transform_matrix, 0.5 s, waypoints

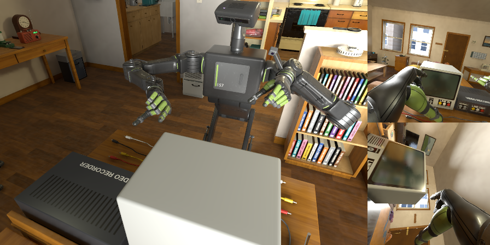R 646 -153 1078, 97 -8 -21, 17 88 44, 72, tips 15 -12 123, 15 106 124, 6 44 74, -10 40 67, -21 39 60. L 451 150 1106, 58 -62 -53, -82 -42 -40, 72, tips 15 12 123, 16 -105 124, 6 -44 74, -10 -40 66, -21 -39 60. Base. Camera 1121 150 1453, -77 -30 -57, -36 93 0
right matrix: -0.151 0.172 0.974 0.646 0.467 0.880 -0.083 -0.153 -0.871 0.442 -0.213 1.078; gripper: 0.072; thumb: 0.015 -0.012 0.123; index: 0.015 0.106 0.124; middle: 0.006 0.044 0.074; ring: -0.010 0.040 0.067; little: -0.021 0.039 0.060
left matrix: -0.020 -0.817 0.577 0.451 -0.664 -0.421 -0.618 0.150 0.748 -0.395 -0.534 1.106; gripper: 0.072; thumb: 0.015 0.012 0.123; index: 0.016 -0.105 0.124; middle: 0.006 -0.044 0.074; ring: -0.010 -0.040 0.066; little: -0.021 -0.039 0.060
base: 0.000 0.000 0.000

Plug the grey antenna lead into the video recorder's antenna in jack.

right matrix: -0.215 0.304 0.928 0.653 0.558 0.818 -0.138 -0.165 -0.801 0.488 -0.346 1.049; middle: 0.006 0.043 0.075
left matrix: -0.021 -0.816 0.577 0.452 -0.665 -0.420 -0.618 0.150 0.747 -0.397 -0.534 1.106; index: 0.016 -0.106 0.124; middle: 0.006 -0.043 0.075
